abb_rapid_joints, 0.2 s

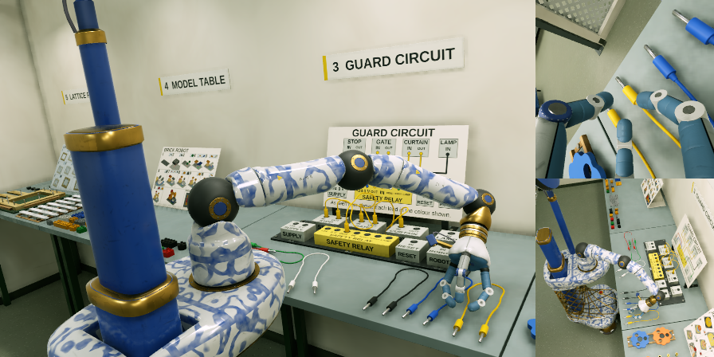R joints 29 83 -33 42 -3 95 -49, 352 -421 788, -77 -6 -63, 63 6 -77, 29, tips 0 -23 147, 20 12 147, -20 11 146. Torso joints 499. Base. Camera -553 -697 1322, 73 64 -24, 63 -77 -12
MoveAbsJ [28.8,82.9,-33.2,41.7,-3.1,94.5,-49.4], vmax, fine, tool0;
g_MoveTo 29.5;
Set_thumb [0.0,-22.7,146.7];
Set_index [19.7,11.6,146.8];
Set_middle [-19.7,11.1,146.5];
Set_torso [499.4];
Set_base [0.0,0.0,0.0];

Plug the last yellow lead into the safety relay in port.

MoveAbsJ [28.5,82.0,-33.2,47.1,-3.3,90.0,-49.3], vmax, fine, tool0;
g_MoveTo 30.0;
Set_thumb [0.0,-22.2,146.6];
Set_index [19.7,11.7,146.8];
Set_middle [-20.7,11.5,146.5];
